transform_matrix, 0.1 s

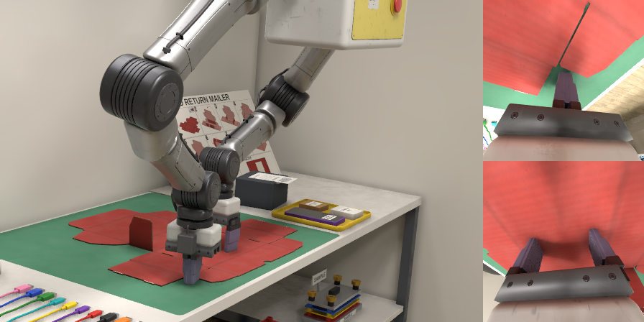R 224 66 15, 0 0 -100, 100 -3 0, 80. L 131 283 15, 0 0 -100, -97 -25 0, 0. Camera -702 1506 546, 51 -84 -20, -85 -53 7
right matrix: 0.027 1.000 0.000 0.224 1.000 -0.027 -0.001 0.066 -0.001 0.000 -1.000 0.015; gripper: 0.080
left matrix: 0.247 -0.969 -0.001 0.131 -0.969 -0.247 -0.001 0.283 0.001 0.001 -1.000 0.015; gripper: 0.000

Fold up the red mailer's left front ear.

right matrix: 0.029 1.000 0.002 0.223 1.000 -0.029 -0.001 0.065 -0.001 0.002 -1.000 0.003
left matrix: 0.247 -0.969 -0.001 0.130 -0.969 -0.247 -0.001 0.276 0.001 0.001 -1.000 0.013; gripper: 0.001
